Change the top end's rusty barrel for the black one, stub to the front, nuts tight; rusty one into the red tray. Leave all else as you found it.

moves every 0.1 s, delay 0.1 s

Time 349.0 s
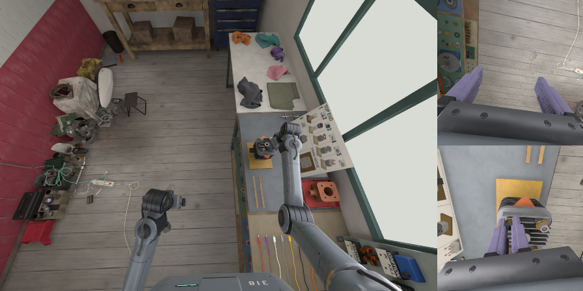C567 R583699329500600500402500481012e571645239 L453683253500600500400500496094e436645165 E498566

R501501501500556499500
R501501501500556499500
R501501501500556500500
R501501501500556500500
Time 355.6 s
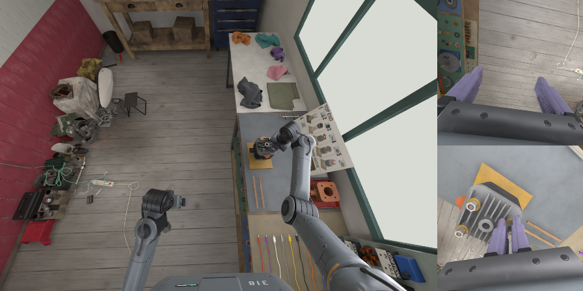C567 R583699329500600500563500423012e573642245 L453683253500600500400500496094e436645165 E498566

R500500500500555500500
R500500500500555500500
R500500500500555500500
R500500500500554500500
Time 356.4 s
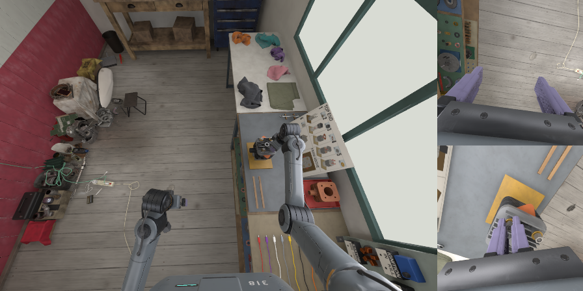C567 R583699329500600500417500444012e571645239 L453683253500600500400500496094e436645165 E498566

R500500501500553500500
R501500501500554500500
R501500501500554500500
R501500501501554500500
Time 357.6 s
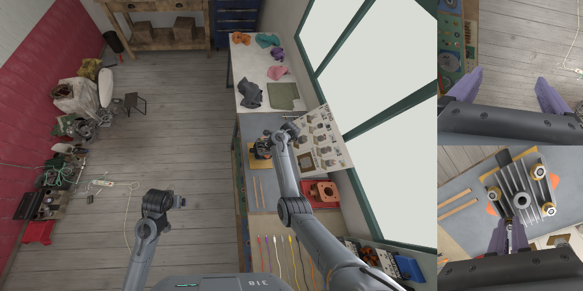C567 R582699329500600500531500595012e569641248 L453683253500600500400500496094e436645165 E498566

R501500500500554500500e496496506
R501500500500554500500e499499501
R501500499500554500500e501501499
R501500499500554500500e501501499
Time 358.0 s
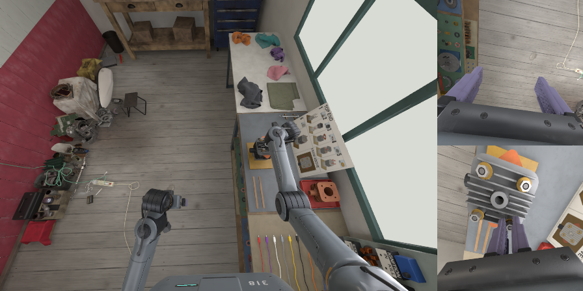C567 R583699329500600500591500542012e568639251 L453683253500600500400500496094e436645165 E498566

R501500499500554500500e500500500
R501500499500551500500e500500500
R501500500500532500500
R501500500500512500500
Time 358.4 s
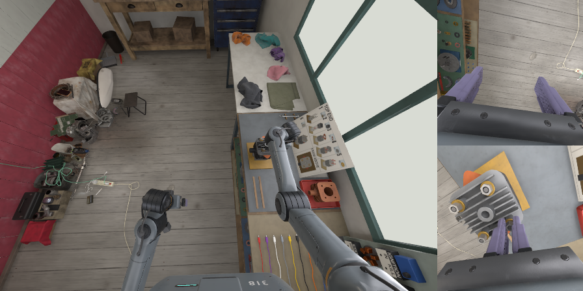C567 R583699329500600500594500465013e568639251 L453683253500600500400500496094e436645165 E498566

hold
hold
R501500500500500500513
hold
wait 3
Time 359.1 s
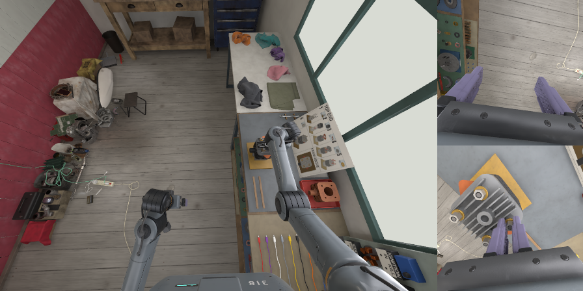C567 R583699329500600500590500456013e567638251 L453683253500600500400500496094e436645165 E498566

hold
hold
hold
hold
hold
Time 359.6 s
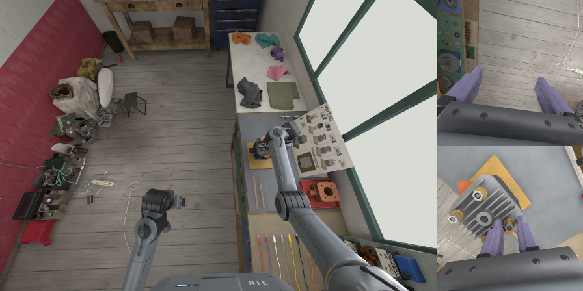C567 R583699329500600500590500456026e567638251 L453683253500600500400500496094e436645165 E498566

R500490501500500500508e512502496
R501481500e523503493
R507480493e528503490
R513484485e529505483
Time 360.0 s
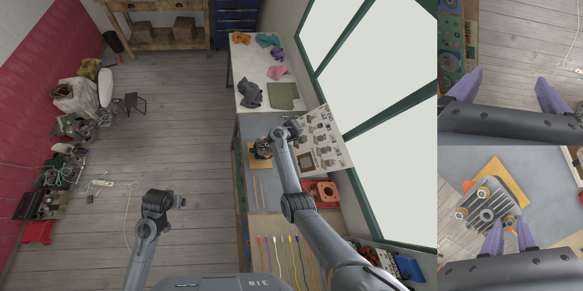C567 R583694329500600500590500456027e572639250 L453683253500600500400500496094e436645165 E498566

R525491473500501500500e531509471
R536498462e531511463
R540501457e527510459
R541500457499501500500e521509458
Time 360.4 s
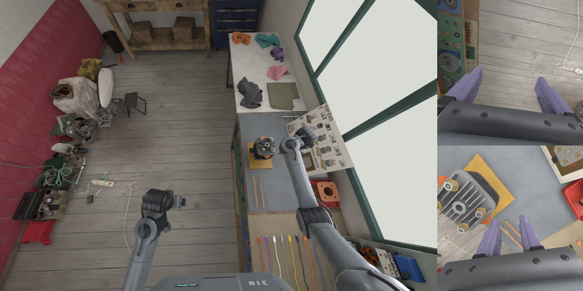C567 R596691316500600501589500455034e586643238 L453683253500600500400500496094e436645165 E498566

R542500456
R542500456
R542500457500501500500
R541500458e502504467
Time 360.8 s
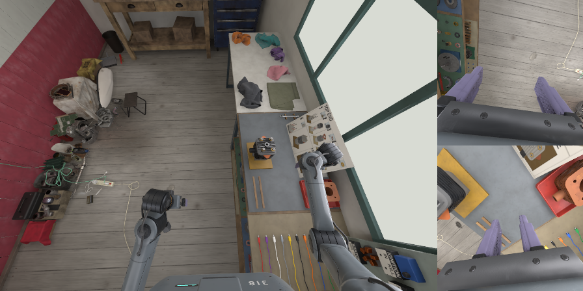C567 R614690297500600500589500454034e595646221 L453683253500600500400500496094e436645165 E498566

R538501460e498504471
R533501464
R524500475
R515500485
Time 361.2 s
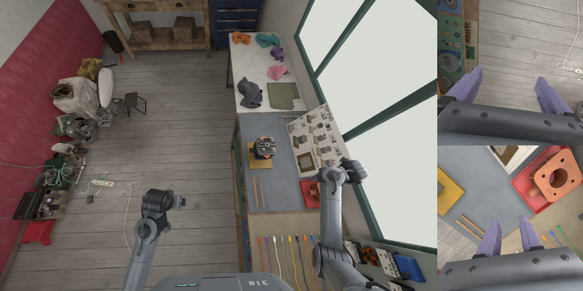C567 R630690281500600500589500453034e595647208 L453683253500600500400500496094e436645165 E498566

R506500494
hold
R500500500
R500500500500501500500
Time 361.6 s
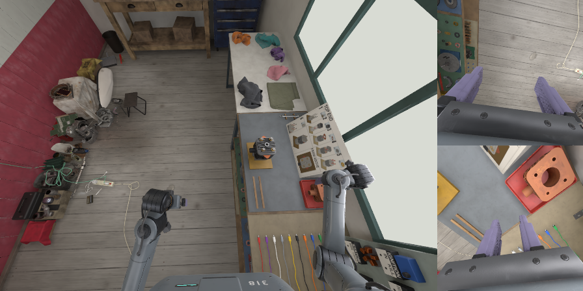C567 R633690278500600500589500454034e595647206 L453683253500600500400500496094e436645165 E498566

hold
R500500500 B502501499
B505503497
B509505495
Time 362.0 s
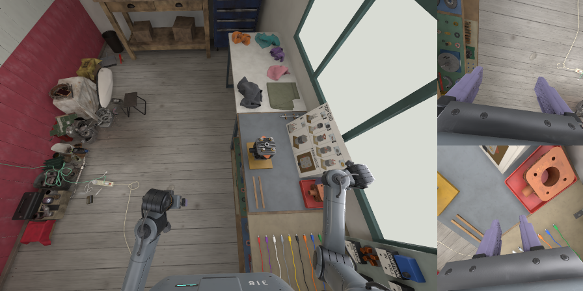C567 R633690278500600500588500453034e595647206 L453683253500600500400500496094e436645165 E498566

B512507493
B515509491
B519510490
B523512488
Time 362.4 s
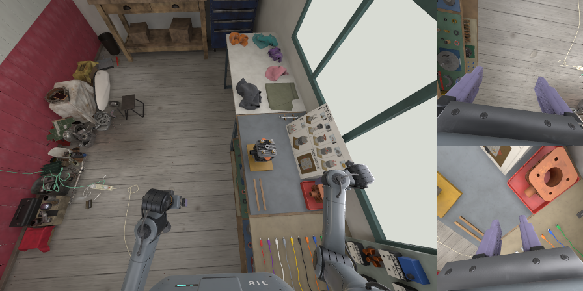C567 R631689278500600500587500451034e593646206 L450682257500600500400500498094e433644169 E498566

R500500501 B526514485
B529516483
B532518482
B535519481
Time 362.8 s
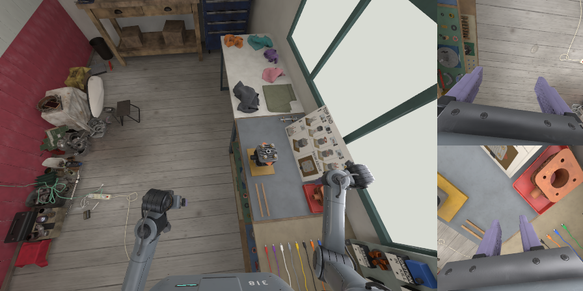C566 R626685279500600500588500452034e589642206 L446678256500600500400500497094e429639166 E498566

B538521479
B541522477
B543524475
B546525474
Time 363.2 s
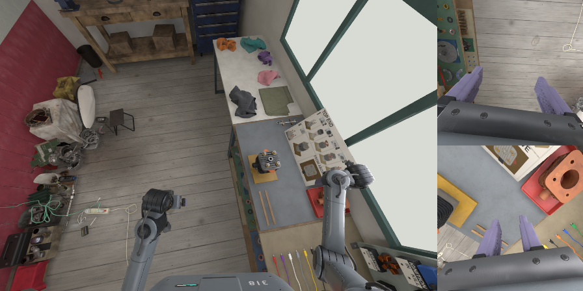C567 R630691283500600500588500452034e593647210 L449684260500600500400500497094e433645170 E498566

B549526473
B551527471
B553529470
B555530469
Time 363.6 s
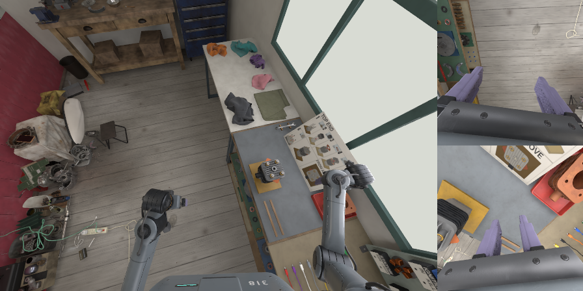C567 R628691277500600500587500450034e590648204 L447684257500600500400500499094e430646166 E498566

B557530468
B559531467
B561532466
B563533465
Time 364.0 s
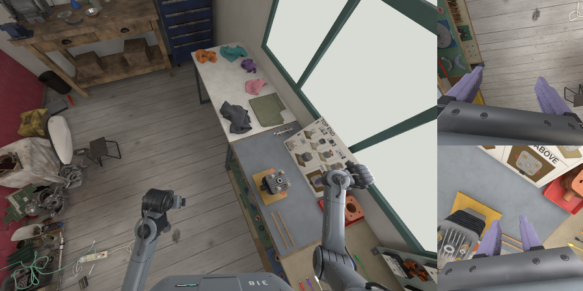C567 R629691280500600500587500451034e592648206 L449684258500600500400500498094e433646167 E498566

B563533465
B564534464
B565534463
B566535463
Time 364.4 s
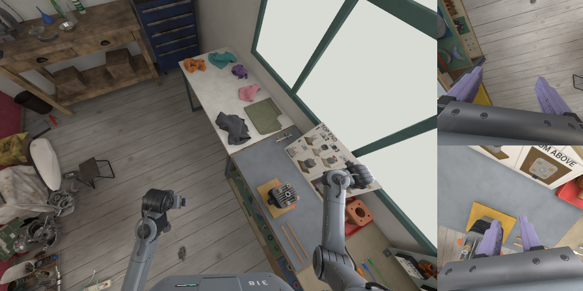C566 R633689279500600500587500450034e595646206 L452682259500600500400500498094e436643167 E498566

B566535463
B566535463
B566535463
B566535463
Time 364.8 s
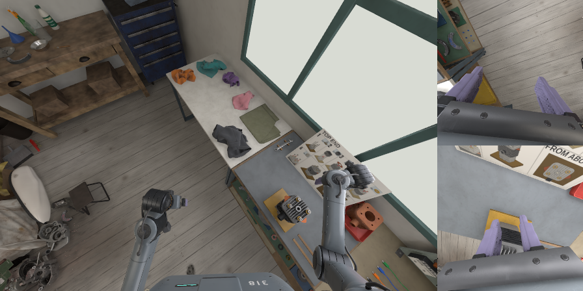C566 R630692286500600500587500451034e593649213 L449685265500600500400500498094e433646173 E498566

B566534463
B566534464
B565534464
B563534464
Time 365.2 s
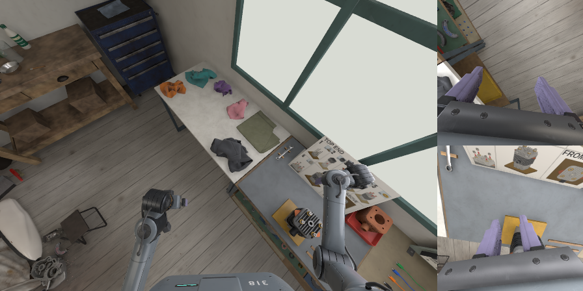C566 R628688283500600500587500450034e591645209 L447681262500600500400500499094e431643171 E498566

B562533465
B561533466
B560532467
B558531467
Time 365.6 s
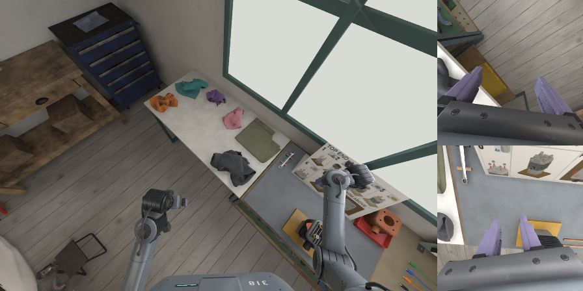C566 R625686279500600500587500451034e588643206 L445679258500600500400500498094e429640167 E498566

B556530468
B555529469
B553528471
B550527472
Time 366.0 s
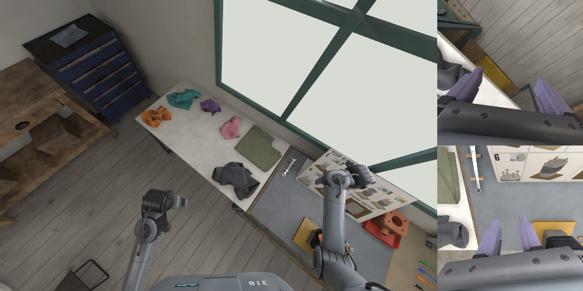C567 R627692279500600500588500452034e590648206 L446685256500600500400500497094e431646165 E498566

B547525474
B544524475
B542523476
B540521477
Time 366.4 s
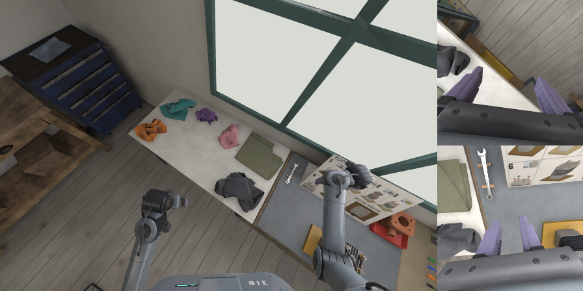C566 R630689280500600500587500450034e591646208 L449682261500600500400500499094e431643171 E498566

B537520479
B533518481
B530517483
B527515485
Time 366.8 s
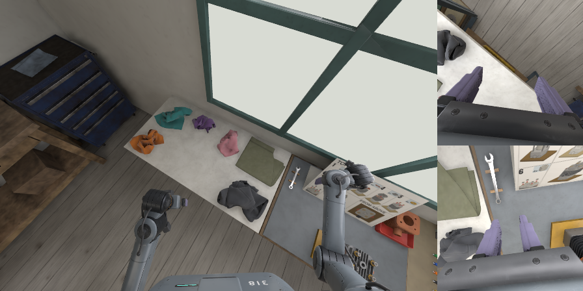C566 R631690282500600500587500452034e594647209 L451683259500600500400500497094e434644170 E498566

B524513487
B520511489
B517510490
B514508492
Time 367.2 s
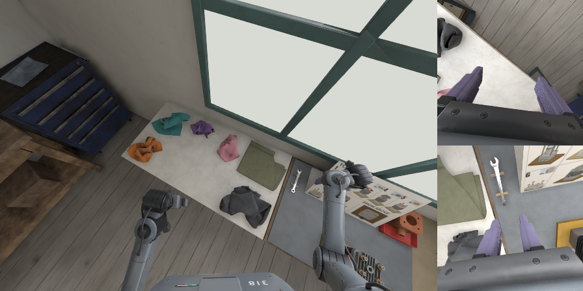C566 R632690281500600500587500452034e594647209 L451683259500600500400500497094e434644170 E498566

B510506494
B506504496
B503502498
hold
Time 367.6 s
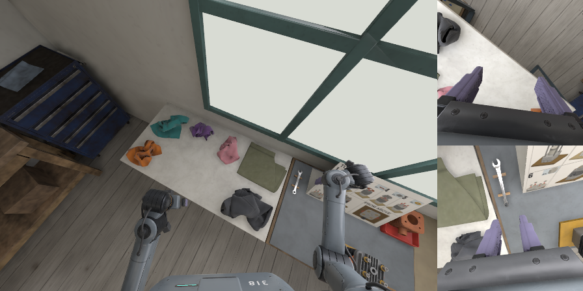C567 R631691278500600500588500452034e593648206 L451684255500600500400500497094e433645167 E498566

hold
hold
hold
hold
E489499
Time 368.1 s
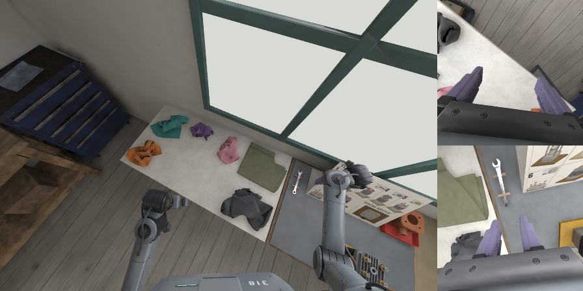C567 R631691278500600500588500452034e593648206 L451684254500600500400500497094e433645167 E498566

E463498
E429497
E397496
E377494
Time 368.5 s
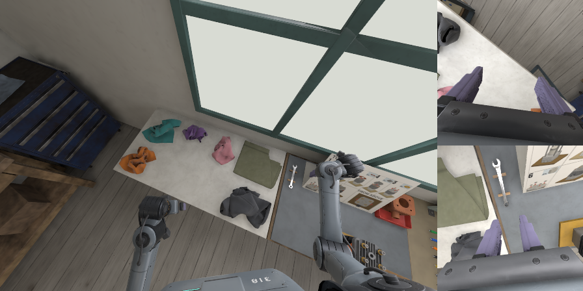C567 R627691288500600500591500459034e595648214 L449684250500600500401500488094e439645161 E491566

E373494
E384494
E411496
E447498
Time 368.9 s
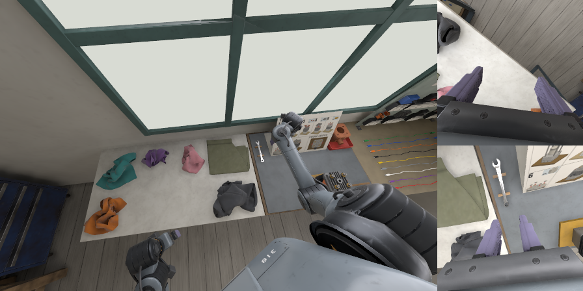C564 R584689347500600500600500510034e593645267 L448681227500600500419500441094e483643144 E461564

hold
hold
hold
hold
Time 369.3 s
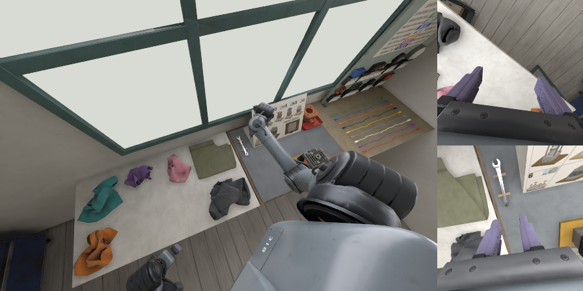C564 R555691360500600500595500533034e582648284 L451684211500600500435500424094e504645139 E450564

hold
hold
R498509501
R496521503
R492537506
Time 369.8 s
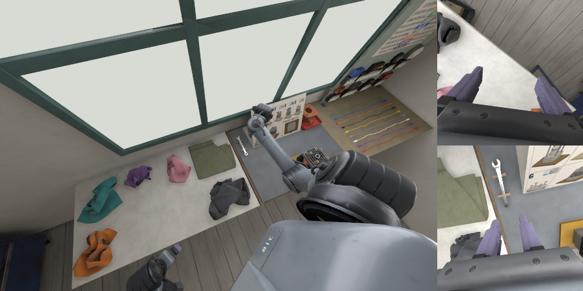C564 R554694361500600500594500533034e581648284 L451684211500600500436500424094e504645139 E450564

R490548508500499500500
R488554508
R488555507501499499500
R488551506501499499500e453493503
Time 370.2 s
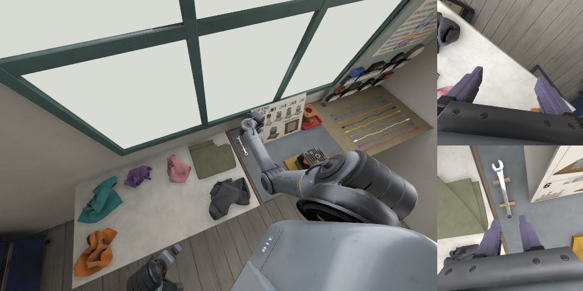C564 R550715364499600499594501534034e558650283 L451684211500600500435500424094e504645139 E450564

R489544506
R493532505501499500500
R495519504
R498508502
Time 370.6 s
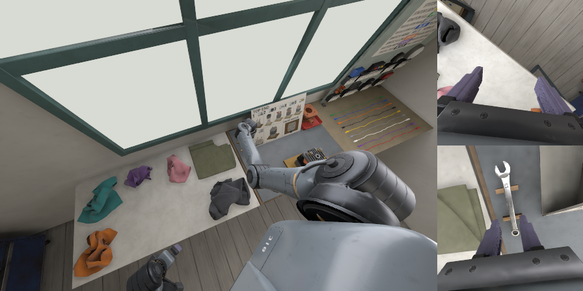C564 R545732366500600499594501535034e543647286 L451684211500600500435500424094e504645139 E450564

R500502501
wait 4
R501500500
hold
R501500500
hold
